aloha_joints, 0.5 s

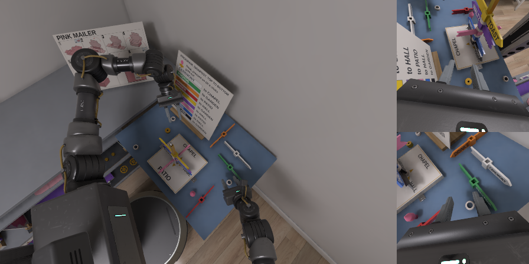R joints 98 17 -116 95 -20 8 -90, 556 55 69, 8 70 -71, 99 -12 -1, 46. L joints 126 73 -128 100 -66 51 -151, 428 408 156, -7 -70 -71, -99 10 1, 39. Torso joints 601. Base. Camera 361 0 961, 16 35 -92, 92 -39 2
[2.199, 1.275, -2.226, 1.739, -1.152, 0.888, -2.642, 0.35, 1.705, 0.293, -2.024, 1.661, -0.356, 0.133, -1.566, 0.42, 0.601, 0.000, 0.000, 0.000]

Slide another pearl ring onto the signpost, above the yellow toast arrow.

[2.201, 1.274, -2.226, 1.738, -1.154, 0.890, -2.643, 0.35, 1.690, 0.301, -2.025, 1.646, -0.355, 0.114, -1.566, 0.45, 0.600, 0.000, 0.000, -0.001]
